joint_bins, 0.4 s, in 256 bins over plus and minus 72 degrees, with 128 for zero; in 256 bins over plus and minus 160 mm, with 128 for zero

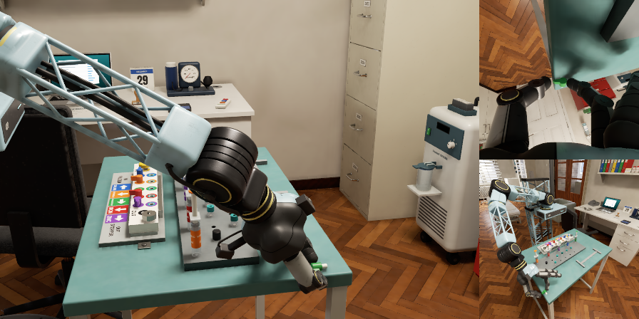R joints 83 72 54 80 -23 33 -121, 703 -577 17, 59 18 -78, 12 94 31, 29, tips 0 -27 176, 30 125 156, 0 25 178, -30 125 156. Torso joints 523. Camera 395 -1228 466, 25 91 -34, 96 -27 -1

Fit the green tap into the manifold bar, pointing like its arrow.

128 128 128 128 128 128 128 14 128 129 127 128 127 129 128 127 127 128 127 129 128
